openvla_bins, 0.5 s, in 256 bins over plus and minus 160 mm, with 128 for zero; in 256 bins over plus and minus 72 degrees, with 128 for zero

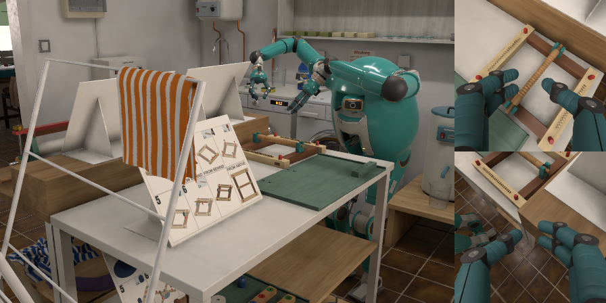R 165 -276 2267, 6 91 -42, -100 2 -9, 20, tips 0 -19 145, 12 18 146, -12 18 146. L 271 -182 1906, -64 72 28, 10 -28 96, 30, tips 0 24 145, 12 -23 147, -12 -23 147. Base. Camera 577, 0 -96 -29

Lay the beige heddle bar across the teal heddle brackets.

done
